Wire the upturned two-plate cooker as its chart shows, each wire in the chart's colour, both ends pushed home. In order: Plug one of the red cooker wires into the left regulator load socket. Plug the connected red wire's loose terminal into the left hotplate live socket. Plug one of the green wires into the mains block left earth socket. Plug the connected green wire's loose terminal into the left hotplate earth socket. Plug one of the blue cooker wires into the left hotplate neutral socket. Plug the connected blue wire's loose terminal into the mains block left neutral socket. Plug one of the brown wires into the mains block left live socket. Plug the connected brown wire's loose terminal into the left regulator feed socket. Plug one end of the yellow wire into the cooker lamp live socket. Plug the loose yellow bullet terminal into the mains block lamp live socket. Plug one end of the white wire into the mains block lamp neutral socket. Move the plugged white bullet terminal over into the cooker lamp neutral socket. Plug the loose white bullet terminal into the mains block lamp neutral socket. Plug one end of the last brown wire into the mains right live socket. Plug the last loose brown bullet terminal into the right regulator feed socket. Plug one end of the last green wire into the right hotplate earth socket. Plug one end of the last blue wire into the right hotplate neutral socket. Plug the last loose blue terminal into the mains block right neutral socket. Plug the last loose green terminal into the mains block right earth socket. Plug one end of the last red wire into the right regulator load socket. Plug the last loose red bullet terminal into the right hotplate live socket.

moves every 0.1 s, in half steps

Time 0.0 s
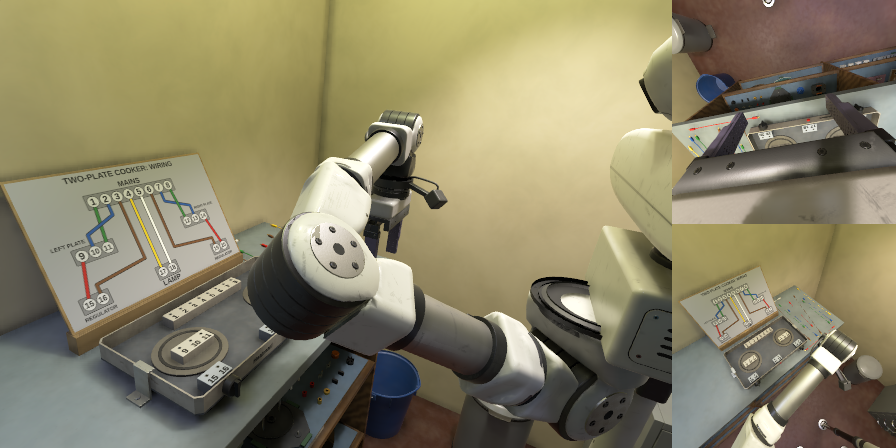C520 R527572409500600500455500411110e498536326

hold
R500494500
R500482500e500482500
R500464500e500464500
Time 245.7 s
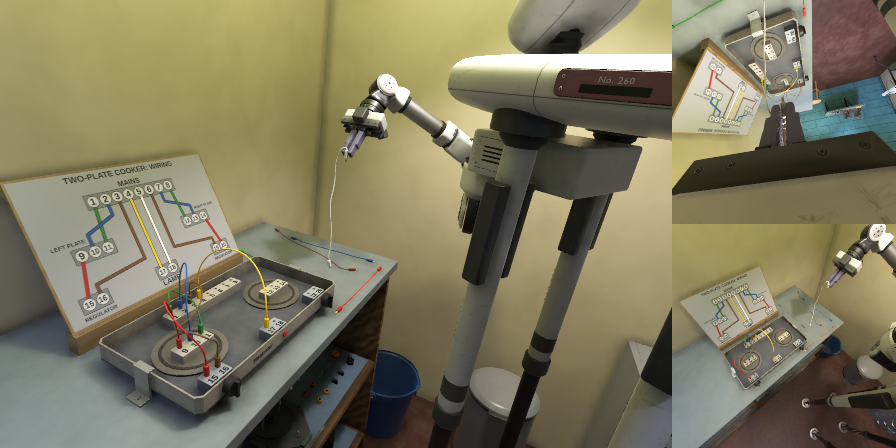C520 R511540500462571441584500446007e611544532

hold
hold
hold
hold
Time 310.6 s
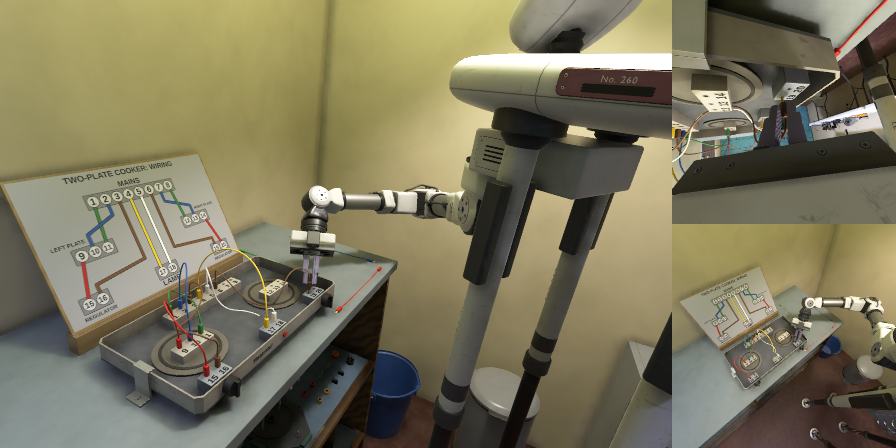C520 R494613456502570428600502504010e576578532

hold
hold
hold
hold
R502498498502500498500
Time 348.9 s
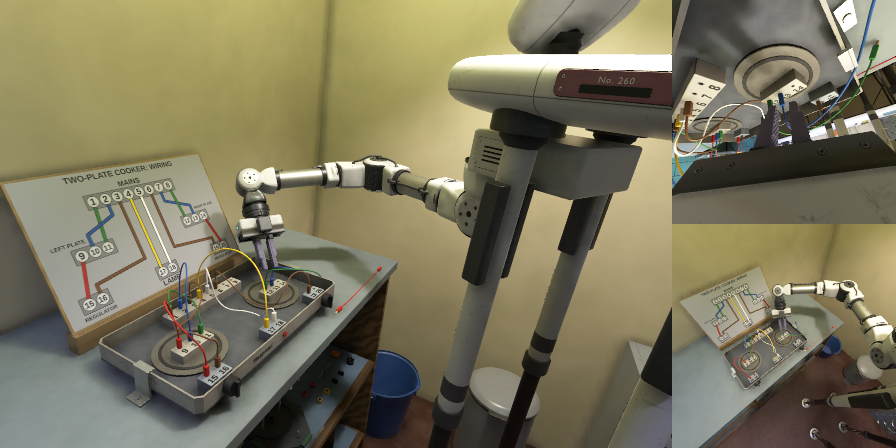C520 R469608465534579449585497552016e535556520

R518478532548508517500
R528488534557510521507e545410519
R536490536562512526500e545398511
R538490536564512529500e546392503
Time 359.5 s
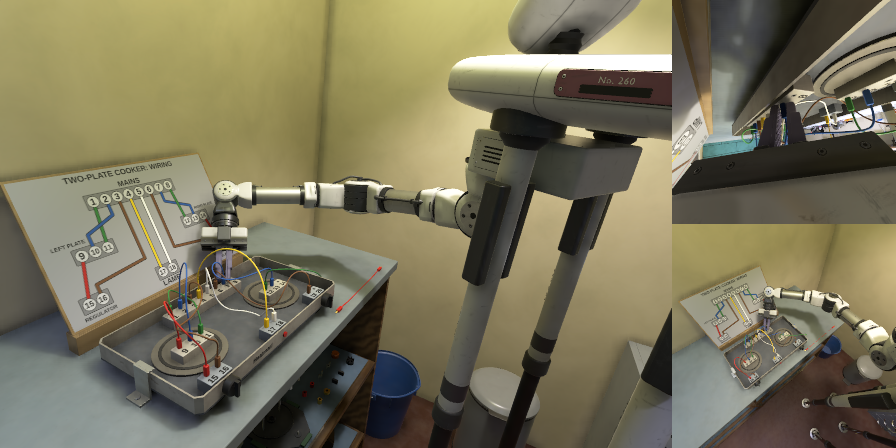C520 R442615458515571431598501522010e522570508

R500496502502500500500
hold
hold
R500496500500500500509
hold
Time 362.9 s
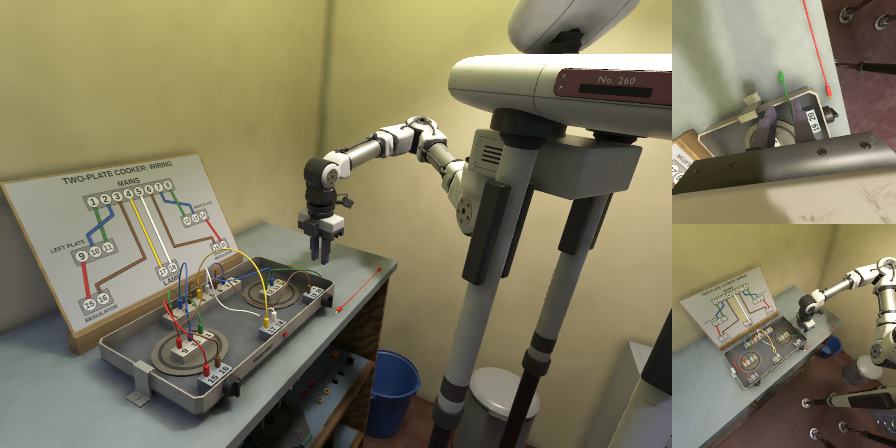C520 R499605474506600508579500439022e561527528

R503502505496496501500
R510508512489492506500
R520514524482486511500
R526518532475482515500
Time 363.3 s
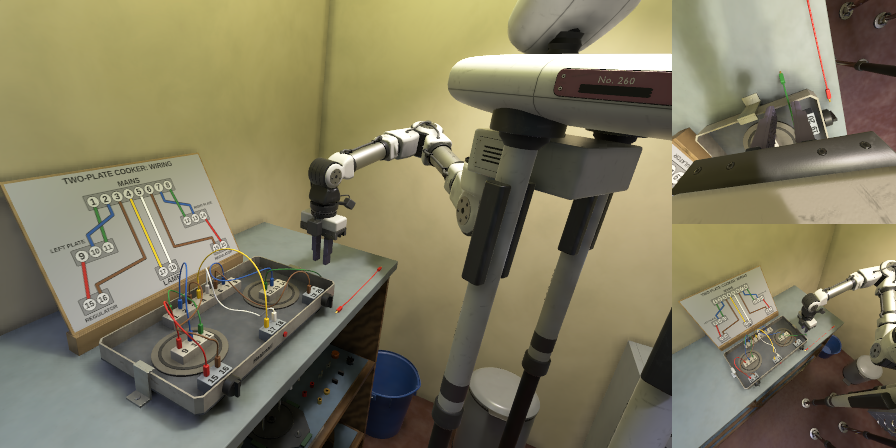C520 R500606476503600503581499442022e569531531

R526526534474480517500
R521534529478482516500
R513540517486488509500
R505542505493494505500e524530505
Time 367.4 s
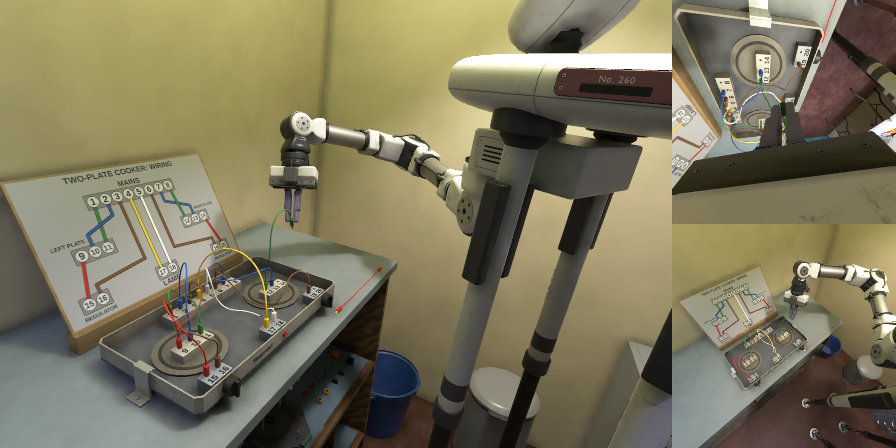C520 R478576467505589454599490492007e556542530

R397476476470472506500e392532456
R396494478470474506500e397536451
R400512482472476509500e408542449
R416538490478482508500
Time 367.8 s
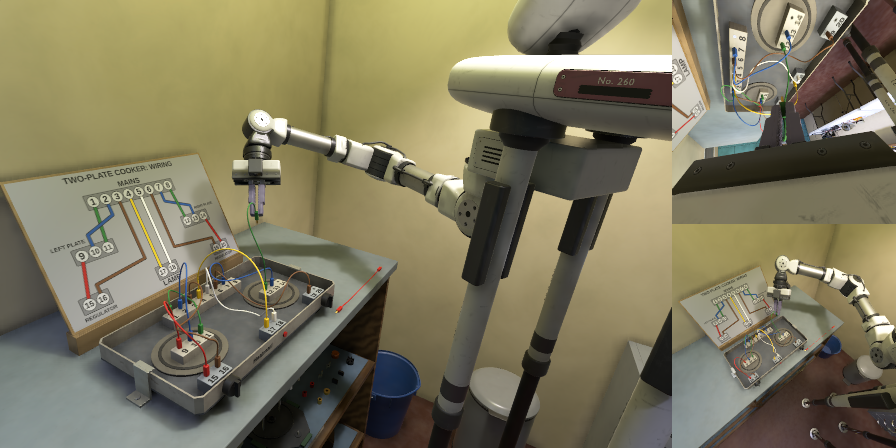C520 R458574463513578439599494513007e535549520

R437566498484488507500
R460586504491492504500
R474590509493494503500e485548485
R480590510496496501500e492540488
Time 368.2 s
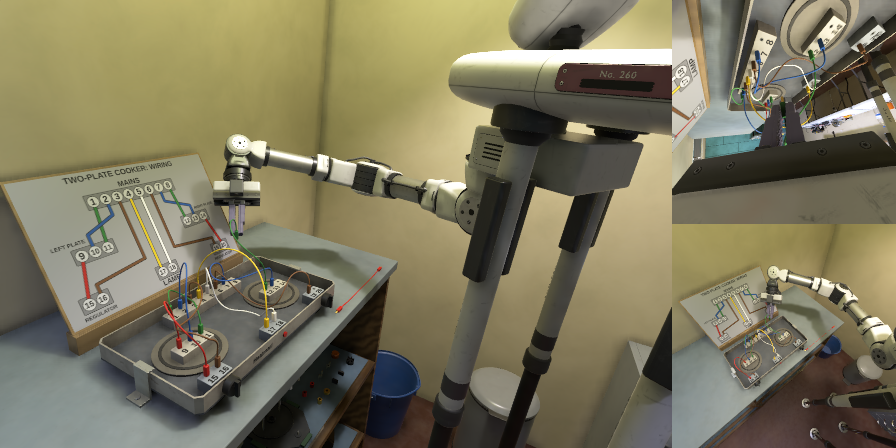C520 R448589463515573433598499521007e528559514

R482586509496498501500
R487574506
R491564502500500502500
R494554499
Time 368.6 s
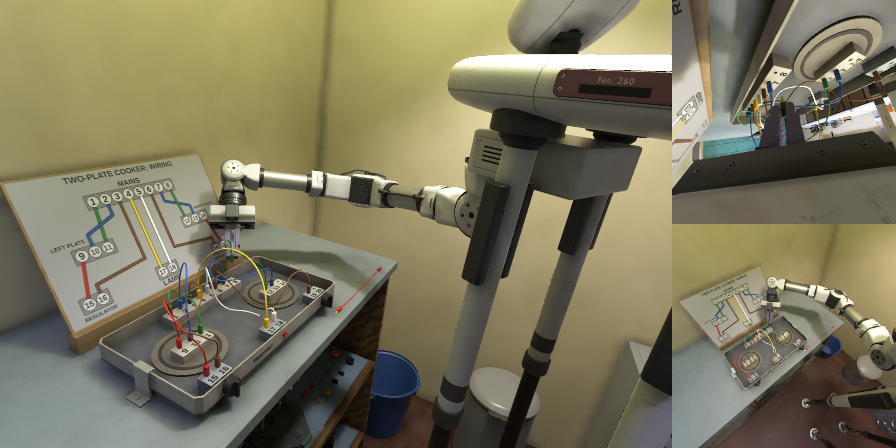C520 R445604464515571431598500522007e526567512

R496548497
R496530497500500500500
hold
R500500502
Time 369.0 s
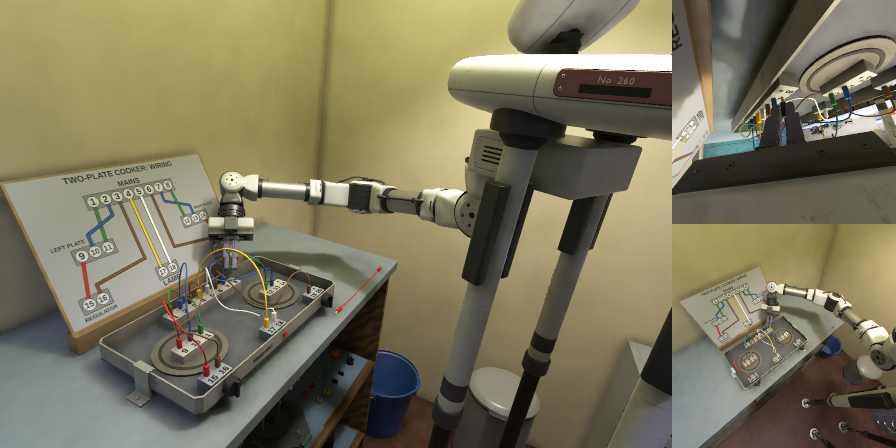C520 R445610463515571431598500522007e525571511

hold
hold
hold
R500502500e502492502
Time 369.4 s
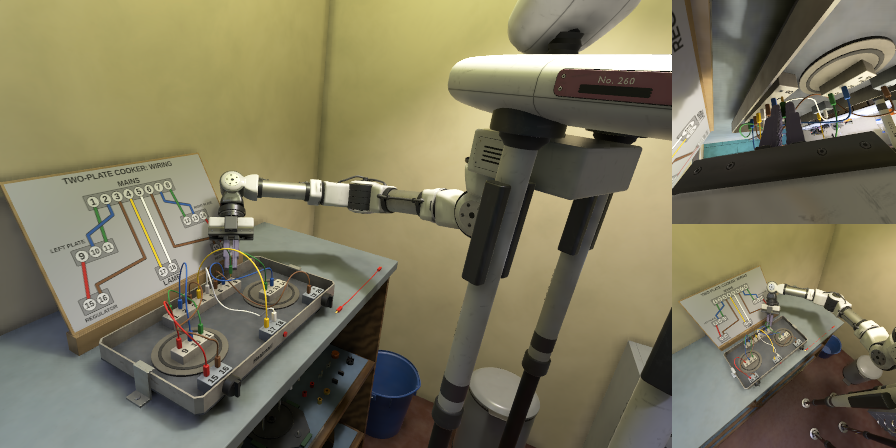C520 R445610464515571431598500522007e526571511

R500504500
R500506500
R500508500
R500510500
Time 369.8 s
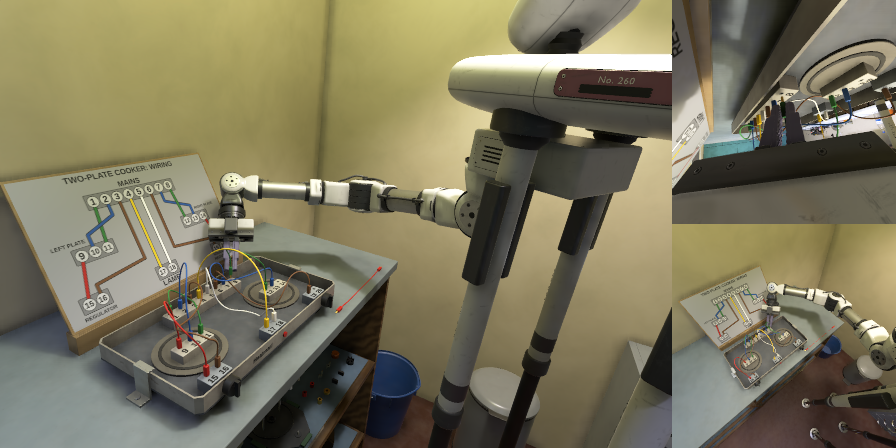C520 R445612464515571431598500522007e526570511

R500512500
R500512500
R500512500
R500514500
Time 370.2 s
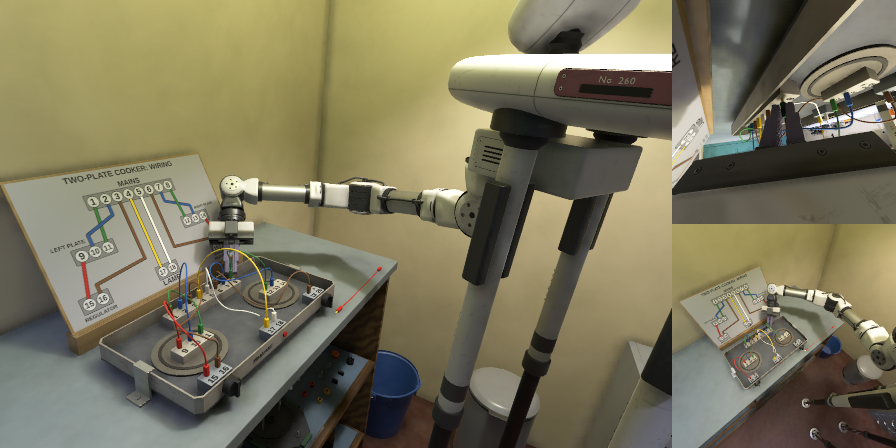C520 R445613464515571431598500522007e526571511

R500516500
R500518500
R500522500
R500524500
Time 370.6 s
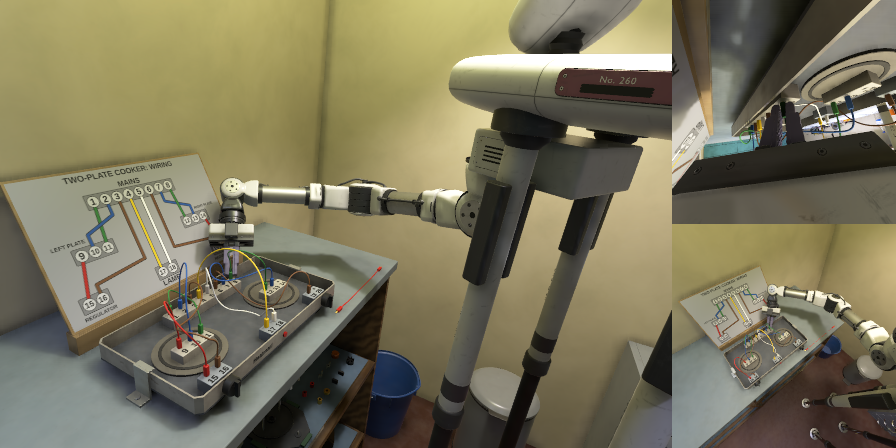C520 R445615464515570431598501522007e526572510

R500524500
R500528502
R500534502
R498504502500500500500
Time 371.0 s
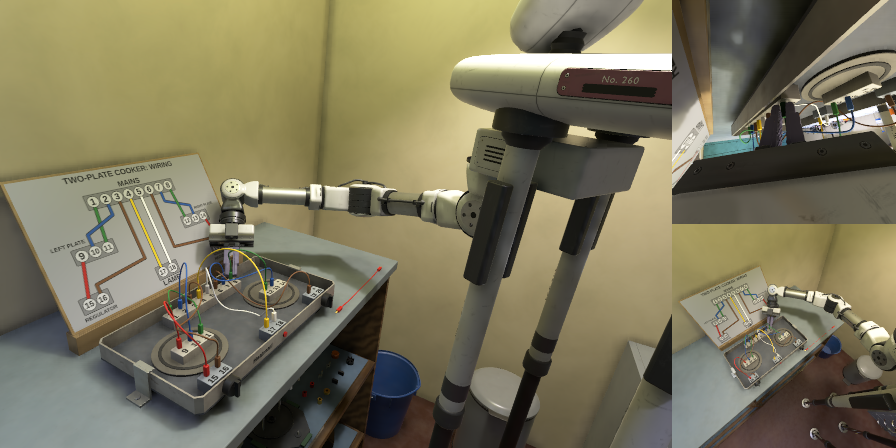C520 R445615464515569430598501522007e525573510

R498504500504500499500
hold
hold
hold
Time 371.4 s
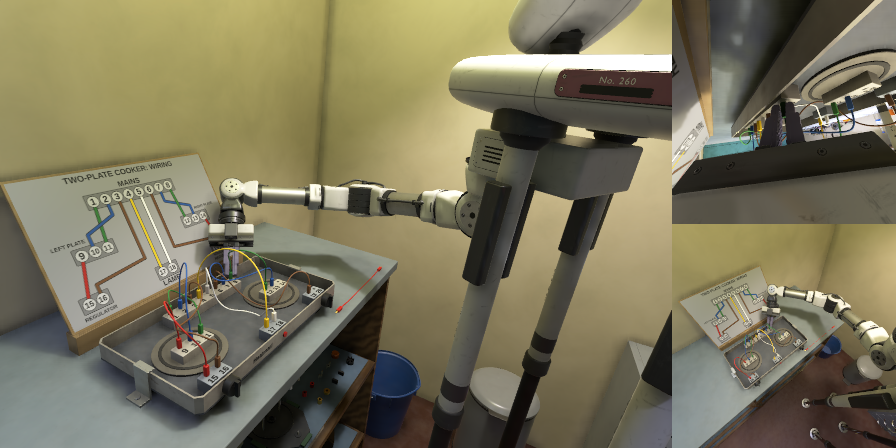C520 R445615464515571431598500522007e525573510

hold
R500502502502500500500
R500498502
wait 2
R500498502500500500510
R500498502500500500509
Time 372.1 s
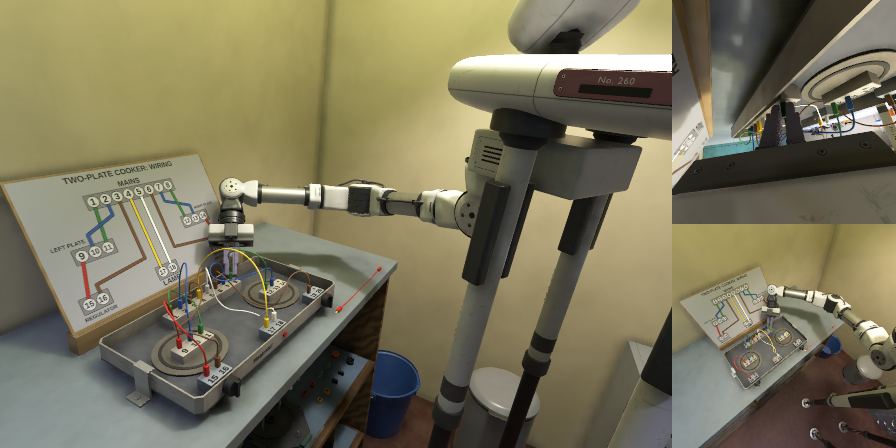C520 R445615464516571431598500522007e525573510

hold
hold
hold
hold
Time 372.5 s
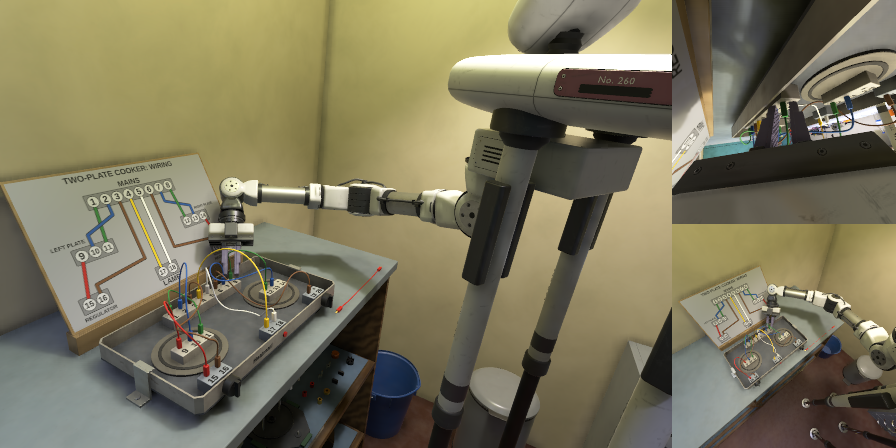C520 R445615464515571431598500522016e525573510

R499490504
R497472516502500498500
R505460527507502495500
R520462532514504492500e514460521
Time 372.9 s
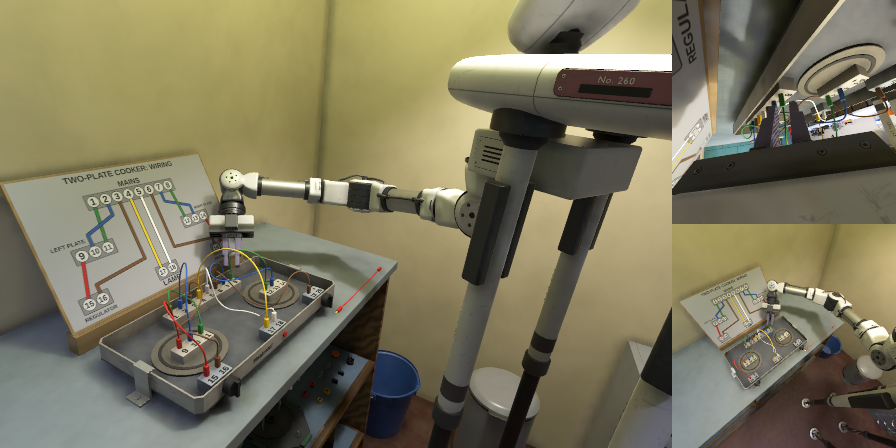C520 R445609467516573433598497521016e525570511

R548474538523508486503
R572484541534510482500
R590494542541514479504e561456551
R598498542543514478500e564448547
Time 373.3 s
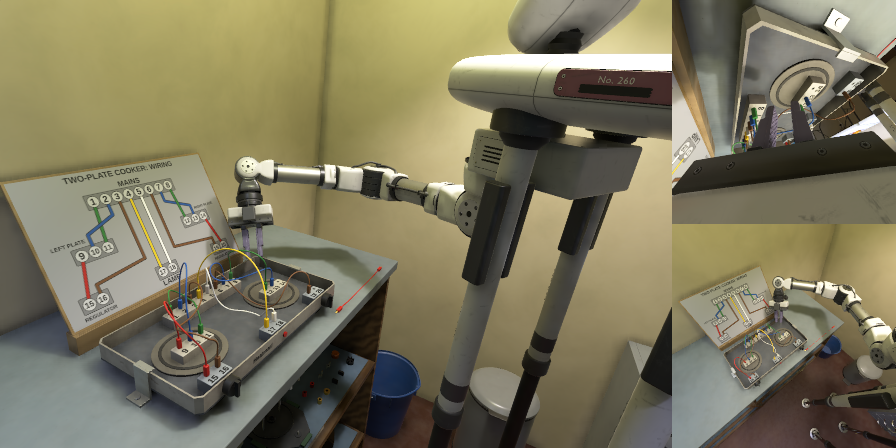C520 R460606475521584451598482511020e534562519

R602500542545516478500e563444543
R602502542545516478500e561442534
R601502544547516481500e558442528
R601500544546516483500e557442523
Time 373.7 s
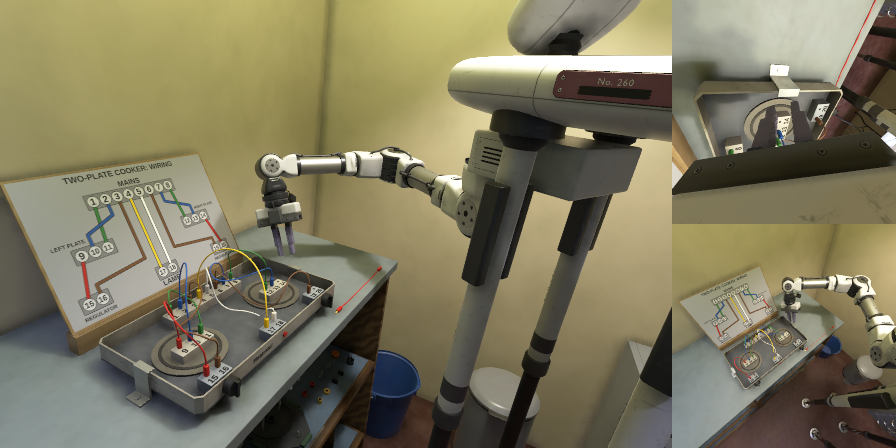C520 R480607484529593476595469492020e547550527

R601500544546518485503e557444519
R601498544548518485500e556440515
R601500544547518487500e549440508
R602498542549518489500e548440503
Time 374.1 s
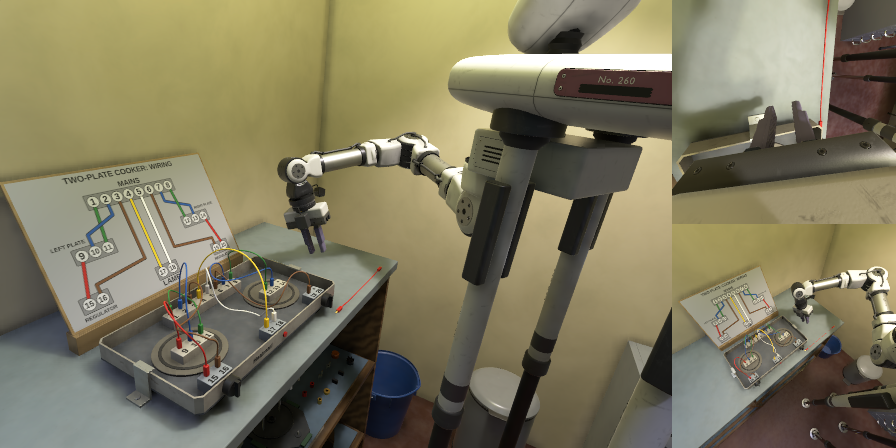C520 R500607493535593503589467469023e558539530

R601500544549518491500e549442501
R601502544549516491500e540444496
R599506544548516493500
R600510542550516496500
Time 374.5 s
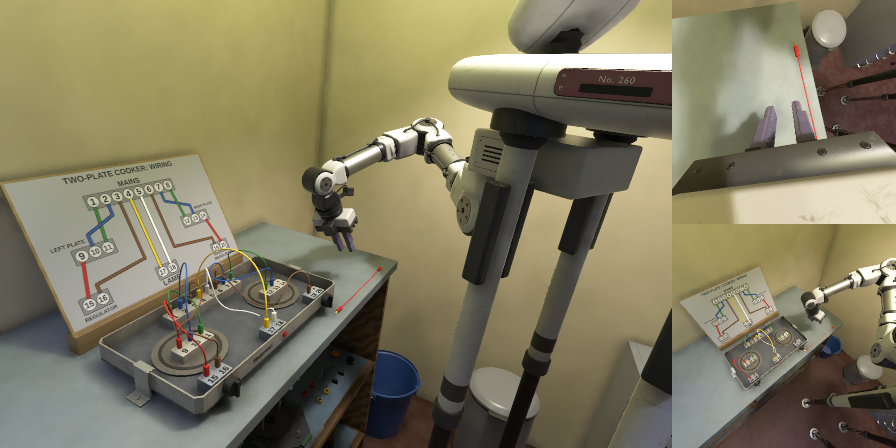C520 R518607501541588526584475452023e567528530

R594518539549516497503
R588530538549514497500e505480495
R575538533541510498500e494494497
R558542528533508500500e490508500
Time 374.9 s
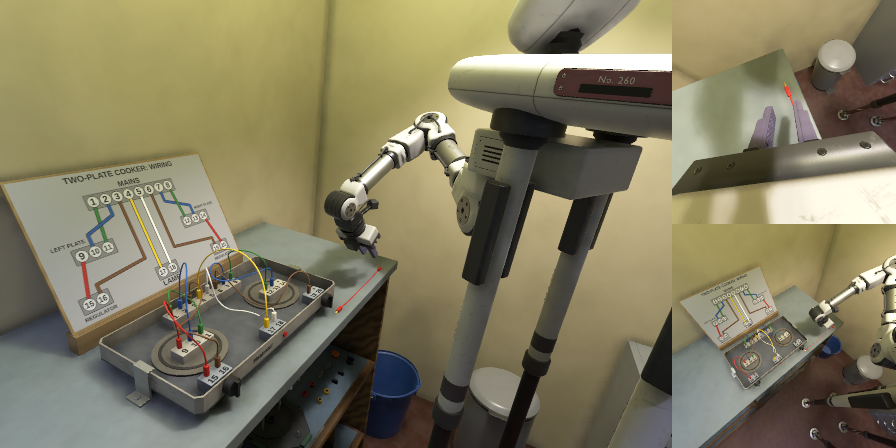C520 R536612508545575549579493439026e570524529

R539544520520506500500
R526546515510502500500
R512536511504500501500
R505520505
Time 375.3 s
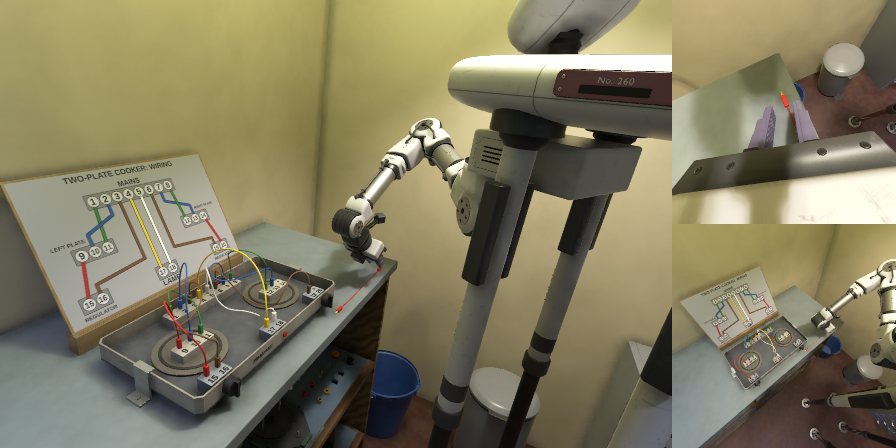C520 R542621512546570555577500436026e568529530

hold
hold
hold
R505508507
R510518512
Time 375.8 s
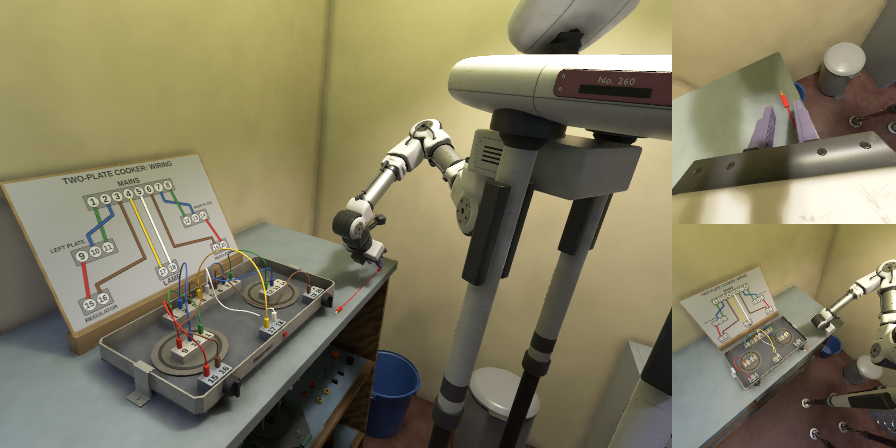C520 R542622513546570555577500436026e569529531

R515526517
R517528520
R513522517
R510516512
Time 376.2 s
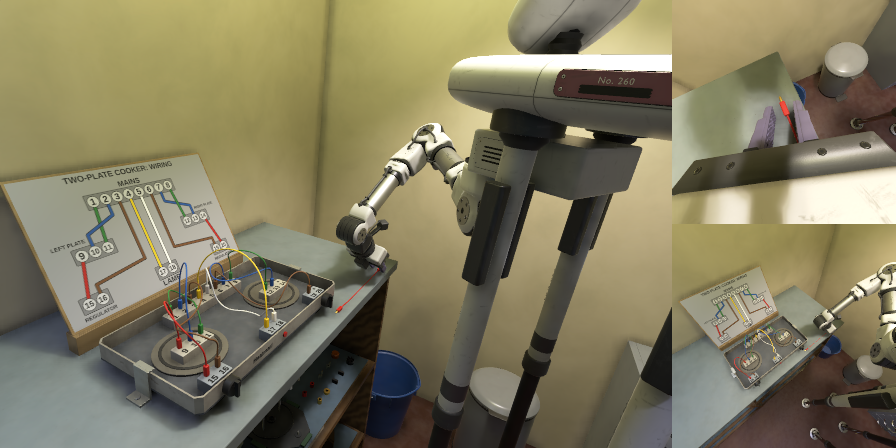C520 R545627516546570555577500436026e571532532

R505508505498500500500
hold
hold
R502502500500500500474
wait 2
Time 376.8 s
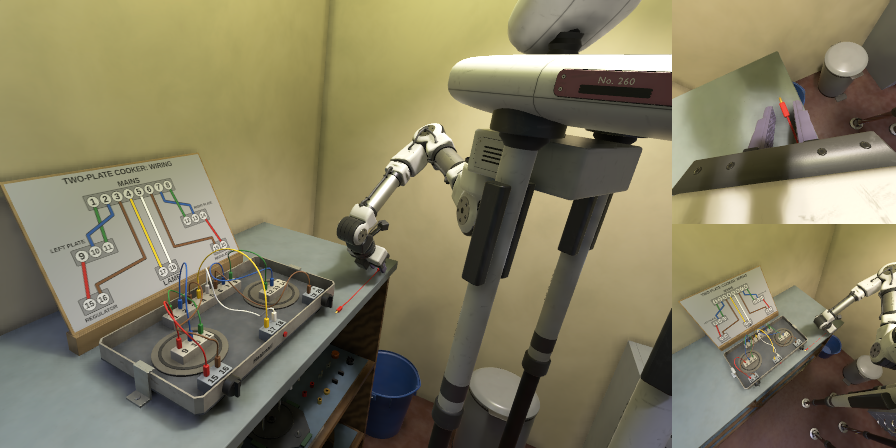C520 R545628516546570555577499436026e572532532

hold
hold
hold
hold
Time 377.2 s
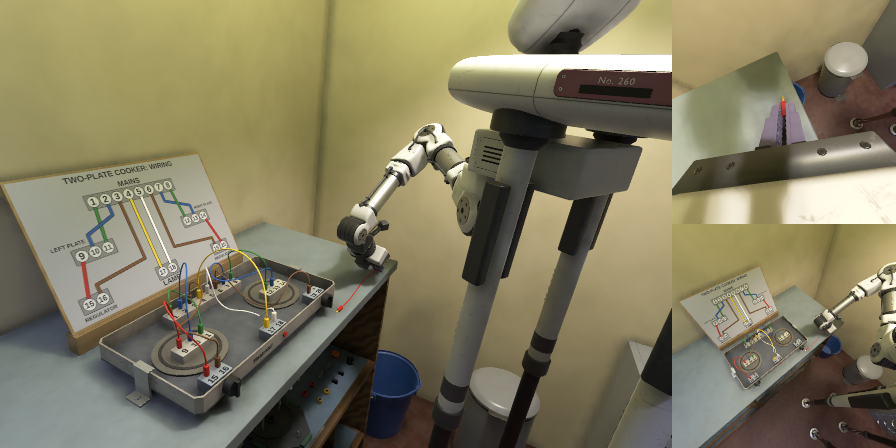C520 R546628516546570555577499436008e572532532

hold
R500482502
R500458502e510462490
R497440504498498502500
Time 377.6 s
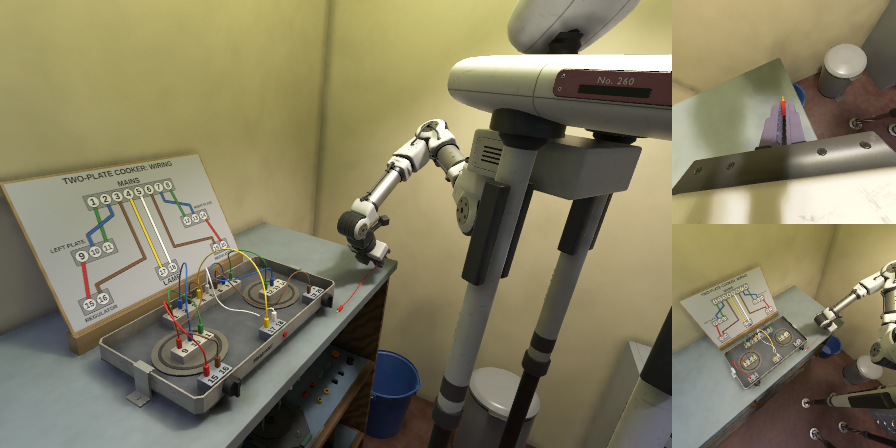C520 R545623517546570555577499436007e573529531

R495434503493494503500
R491432506484488507500e575462490
R486426511478482510500e605476492
R482416517471476513500e634498494
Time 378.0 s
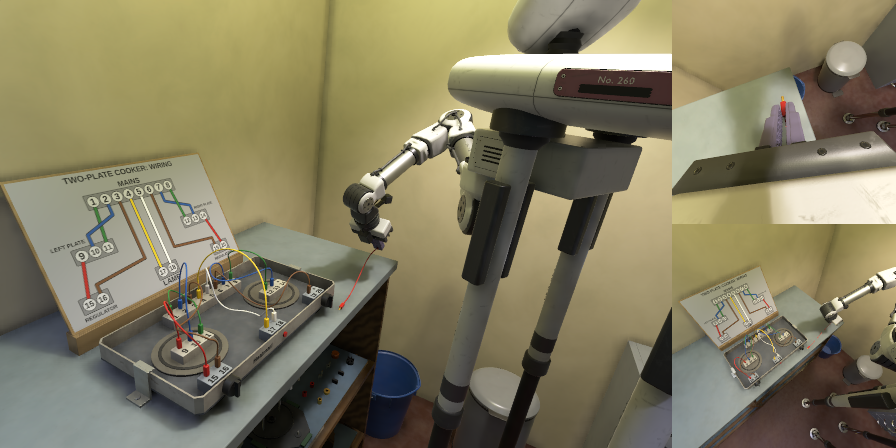C520 R543609518537579550583496444007e587520529

R480404520468472516500e636494480
R475400522466468518500
R469402521466466516500
R462412517467466512500
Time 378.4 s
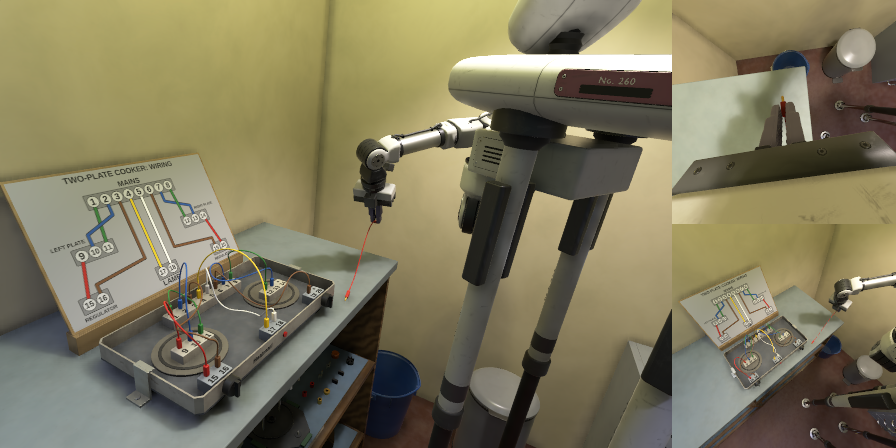C520 R538589522519592536593495464007e611519525

R456422516469468510500
R453432513470470508500
R451438513472470507500e490514510
R445444512473470505500e473510515
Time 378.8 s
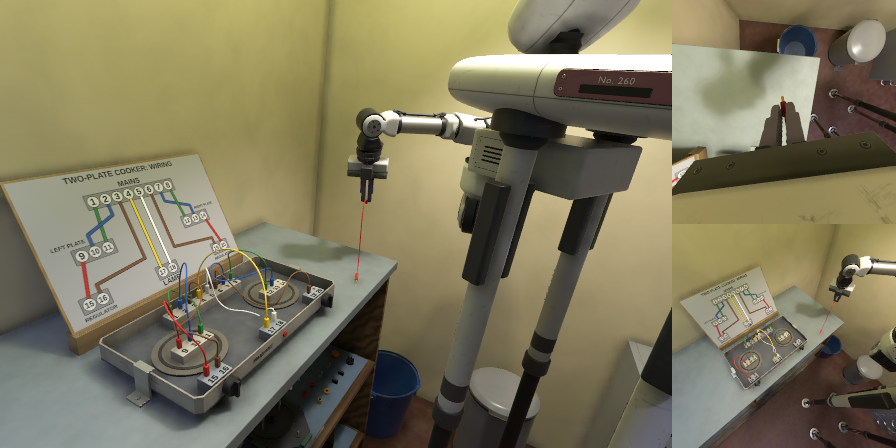C520 R529576524508598519599495486007e614522525

R441448509473470505500e460510517
R440454505471470504500e452504515
R441460499471470504500e448502514
R445476487471472502500e448510516
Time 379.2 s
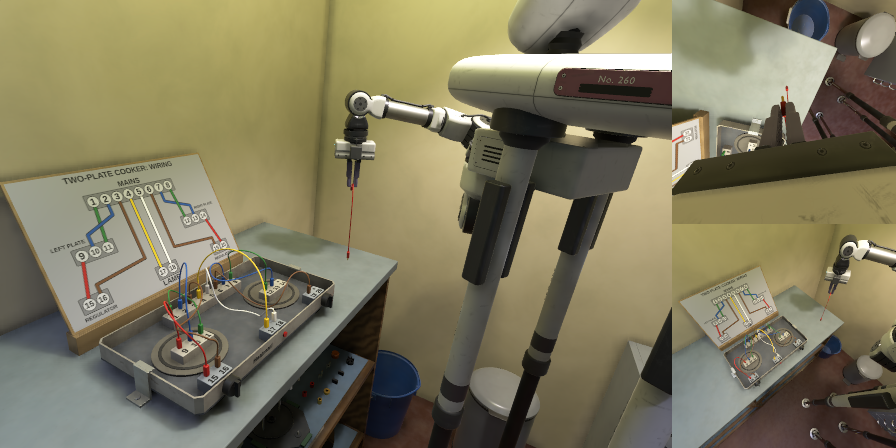C520 R517567525504600500600496508007e605523528

R450494476473476503500e448522518
R460512466475480501500e454530517
R468524457478484498500e460530515
R475534450478488496500e465532513
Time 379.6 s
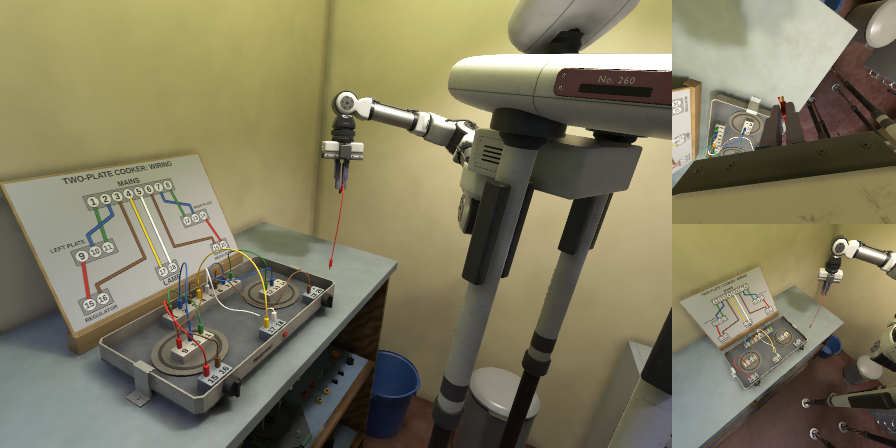C520 R509569517505598483598498521007e595528531

R478538447480490496500e467532512
R483540444480490496500e471534511
R483544440478490496500e469536510
R485546432477492493500
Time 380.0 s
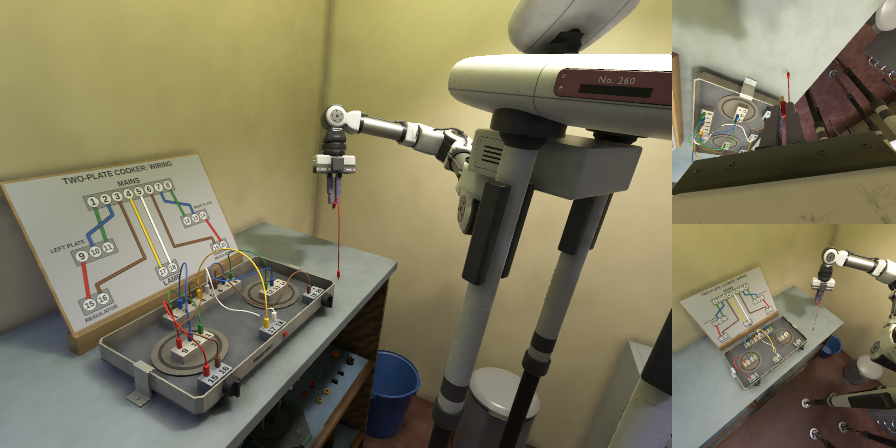C520 R506577508509596472596499527007e589535534

R486550428475494493500
R486550426475494493500
R484550426475492493500e464546505
R484550426477492493500
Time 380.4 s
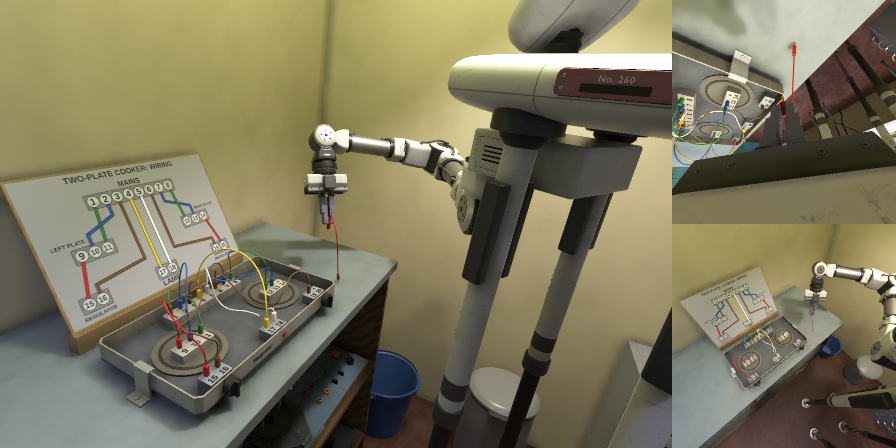C520 R503588491517588455594499533007e582544535

R484550424477494493500
R486548424477496493500
R486546424477494493500
R485546422478494496500
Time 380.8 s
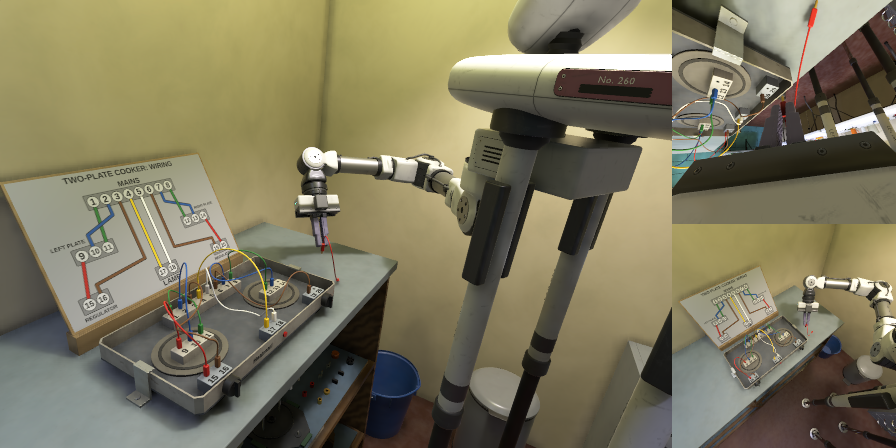C520 R500597476523579443593500537007e574555535

R484544424480496496500
R486542434484498497500
R488540447488498498500
R491540462492498498500
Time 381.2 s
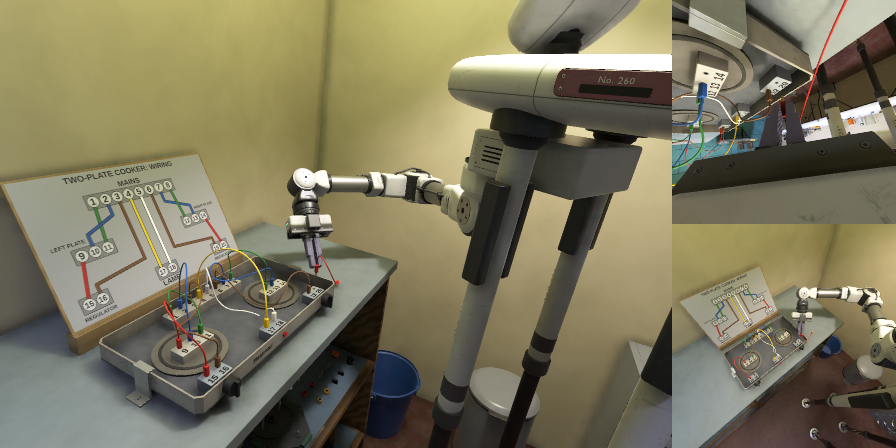C520 R497606463526572435592502539007e567566533

R495538475
R498526489
hold
hold
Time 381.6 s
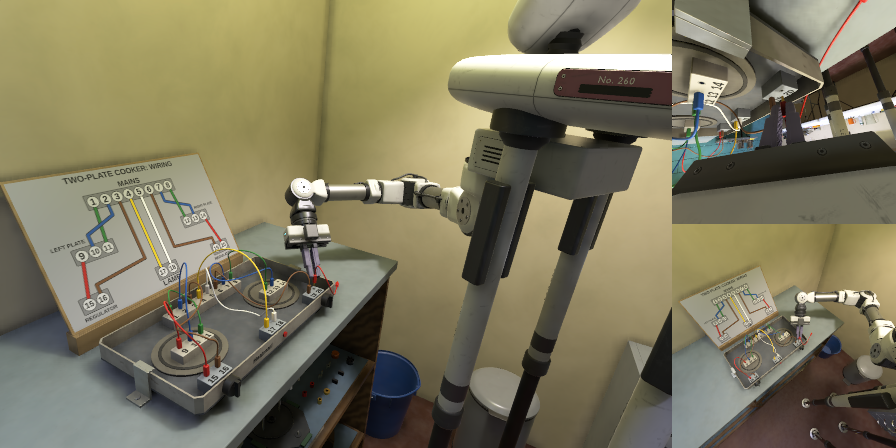C520 R497610461526571435592502539007e565570532

hold
hold
hold
hold
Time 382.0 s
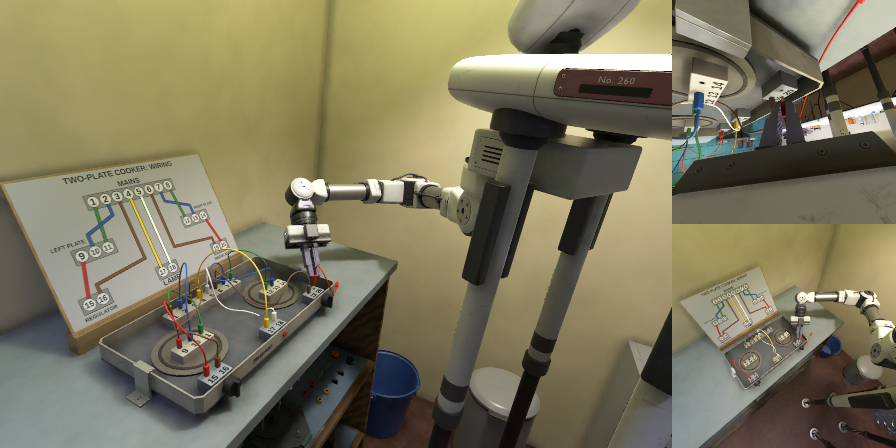C520 R497610461526571435592502539007e565570532

hold
hold
hold
hold
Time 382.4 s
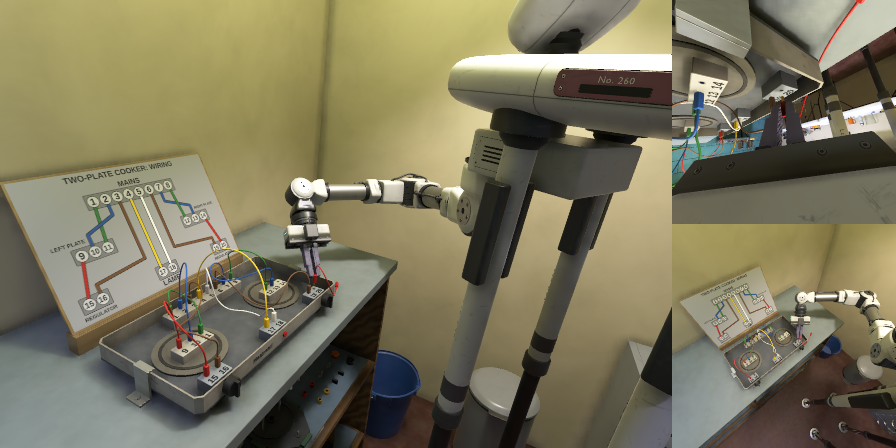C520 R497610461526571435592502539007e565570532

hold
hold
hold
hold
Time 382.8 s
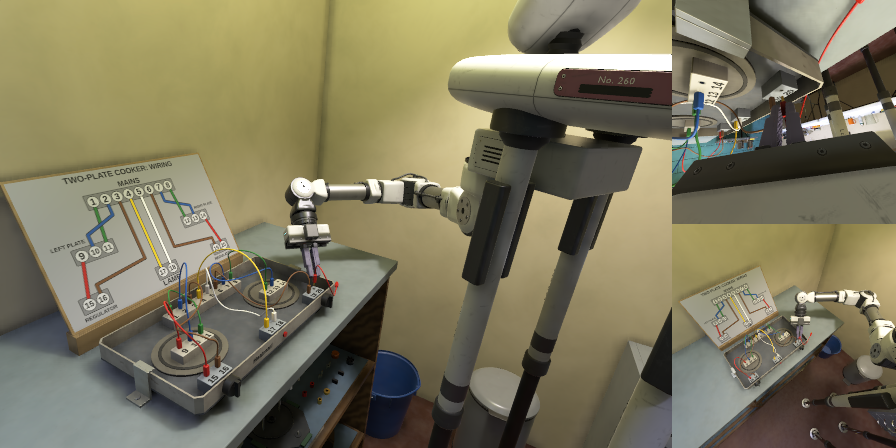C520 R497610461526571435592502539007e565570532

hold
hold
hold
hold
